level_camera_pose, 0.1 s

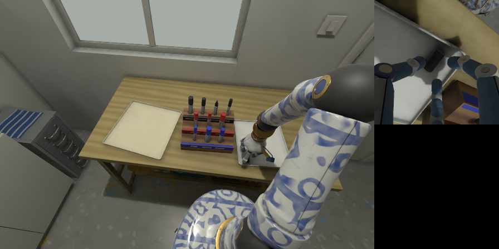R 282 711 374, -1 100 0, -100 -1 10, 39, tips 0 -27 147, 23 14 147, -24 14 146. Base. Camera 751, 0 79 61, 100 0 0
R570678344499600500400499510039t500500500i500500500m500500500 B500500500

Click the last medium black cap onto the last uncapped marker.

R570679344499600500400499510039t500499500i501501500
